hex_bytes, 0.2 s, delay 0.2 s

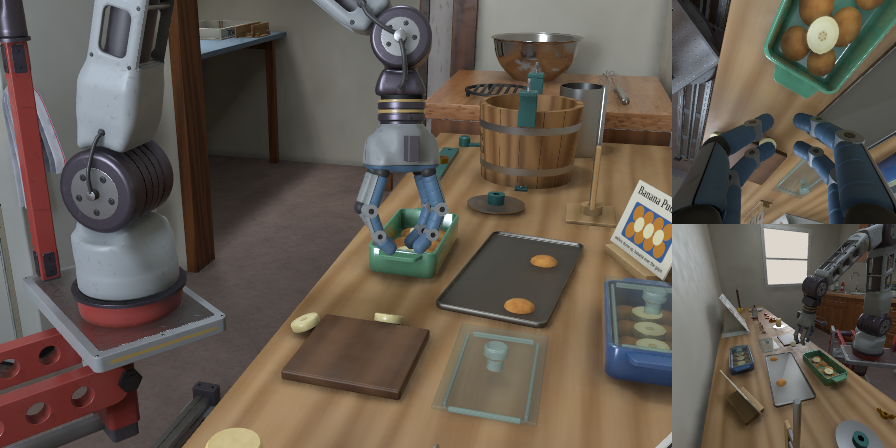R 80 344 890, 0 98 -21, 98 4 20, 20, tips 19 -18 147, 18 18 147, -18 18 147, -18 -19 147. Base. Camera 422, 0 34 94, 100 1 0

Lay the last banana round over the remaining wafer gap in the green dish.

6D27C58A48307B79EAD61800800800800800800800800800800800800800800800
